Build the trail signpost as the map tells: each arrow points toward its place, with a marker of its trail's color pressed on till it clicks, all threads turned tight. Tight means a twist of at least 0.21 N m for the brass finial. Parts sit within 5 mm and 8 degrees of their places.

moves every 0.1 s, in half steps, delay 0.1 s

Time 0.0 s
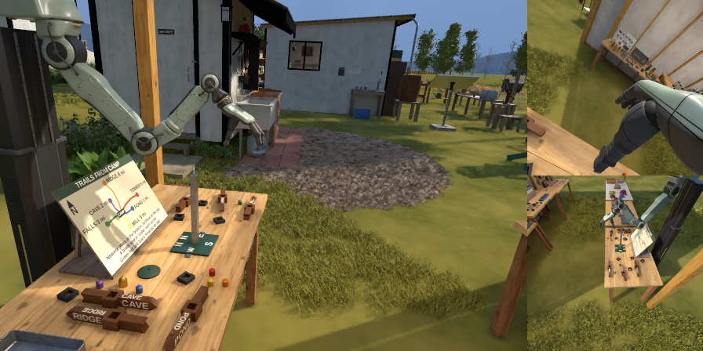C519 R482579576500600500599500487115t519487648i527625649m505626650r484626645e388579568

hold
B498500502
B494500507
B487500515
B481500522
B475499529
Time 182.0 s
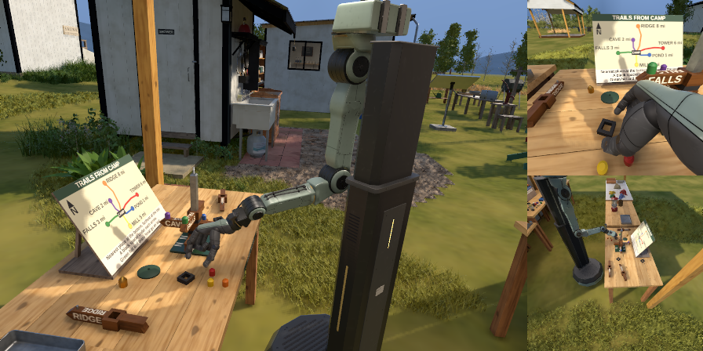C519 R450664498468582452414496550036t519518649i519595650m508552589r486548580e572603548

R465538494
R463546493t500501500i500498500
R472546494t500504500i500495500
R484542498i500495500
R494532501500500500500t500504500i500495500
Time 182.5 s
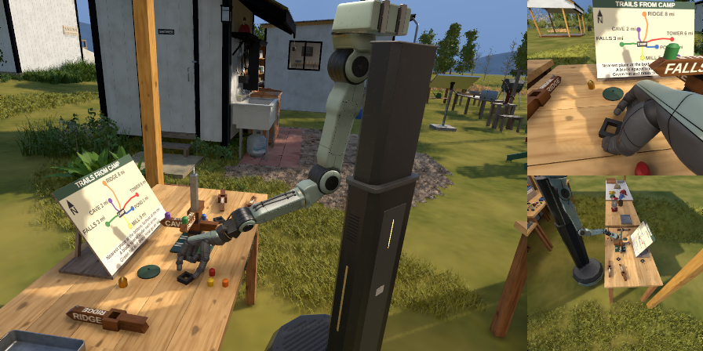C519 R441676496469582452414496550033t519520649i519591650m508552589r486548580e562602544

R500520500t500504500i500495500
R500508500t500504500i500495500
R502506501501500498500t500504500i500495500
Rt499504500i500495500
Rt499500500i500499500
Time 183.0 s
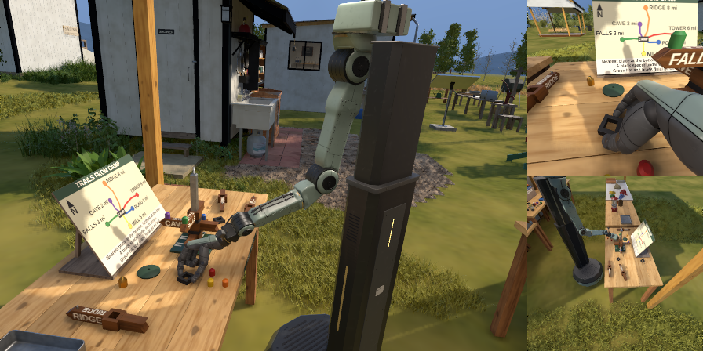C519 R441679496469582451413497550026t521524649i520585650m508552589r486548580e559601542

Rt499504499i500497499r500500499
Rt499508498i501493498m500500497r500501497
R500504500t499511498i501490498m500499496r500500496
hold
R500500500m500500496r500500497
R502486504500502500500m500500496r500500497
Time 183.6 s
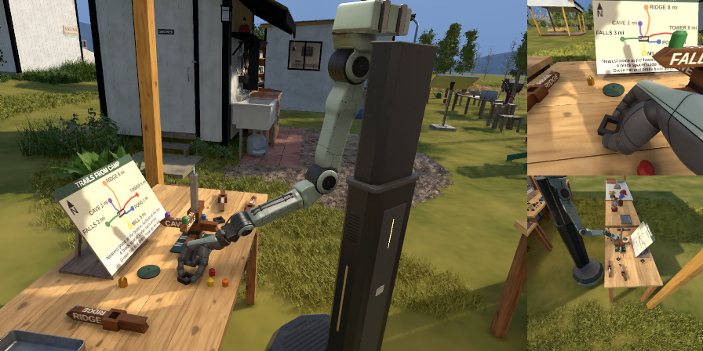C519 R441680496469582451413497550024t521524648i520583650m508551585r487548576e559601542

R505468506500504500500t499511498m500500496r500500497
R510448513500510503500t501511498m500500496r500501497
R518434523500516503500m500500496r500501497
R525422533500522500500
R532416541498528499500m500501497r500501497
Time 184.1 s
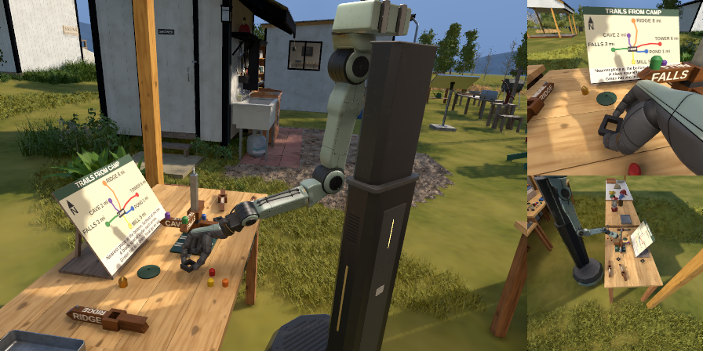C519 R444667500464582455419496558023t519525648i520583650m509552579r486549571e565602545

R534414548499532502500
R535416551499534502500
R536418552500534500500t502510499m500502499r500502498
R535420556501534498500
R536424559501534498500
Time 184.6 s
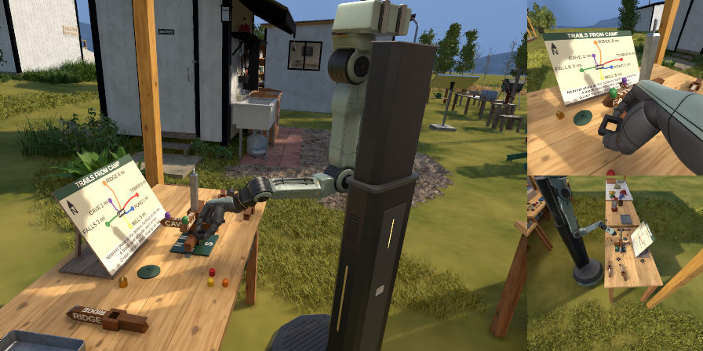C519 R453643515452581468441497580024t520525648i520583650m509554576r486551568e577603551

R533424559500534500500
R526424562501534498500
R515422564501534498500
R500418560501534498500
R489418559501536498500
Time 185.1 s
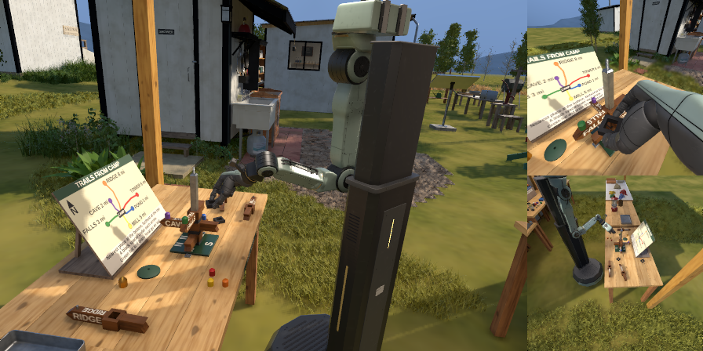C519 R460621533444581484469497595025t521525649i520583650m509554576r486552567e579602552

R478418556501536498500
R471418553501534498500
R469424549503530500500
R469434542503528500500
R473446533500524500500
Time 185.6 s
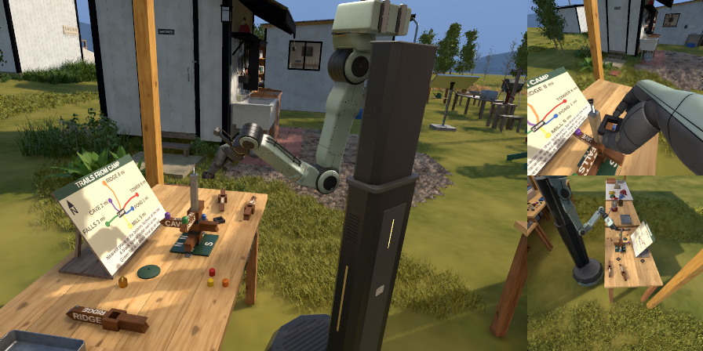C519 R453600548443582502500497600025t521525649i520583650m509554576r486552567e560602543

R477456525500518500500
R484470518503512500500t501507499i501494499
R489480512502508501500t500504499i500496499m500499501r500499502
R495490506500504500500m500499503r500499503
Rr500498503
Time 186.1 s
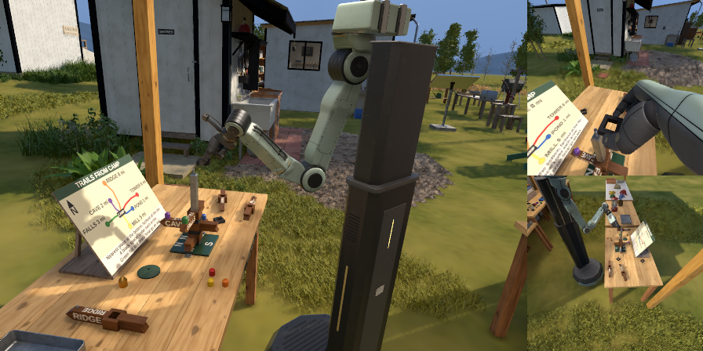C519 R448590554443582510513497599025t521525649i520584650m509554576r486552568e546599539

Rm500500503r500499502
Rt501506499i501494499m500500501
Rt501507499r500501500
Rt501508499i501492499m500500498r500501498
Rt500509499i501491499m500500497
Rt500510498i501490498
R497500500t500508499i501492498r500500499
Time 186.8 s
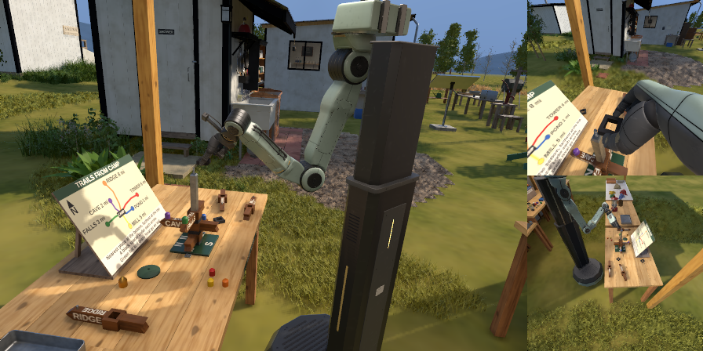C519 R448591554444582510513496599024t521525648i520583650m509553577r486551569e546598539

R481502498498500499500t500505500i500495499
R465506497497500498500t500504500i500497500m500500502r500500501
R457514498495498496500t501505499r500499502
R457522501495498496500m500500503r500499503
R473530500i501495498
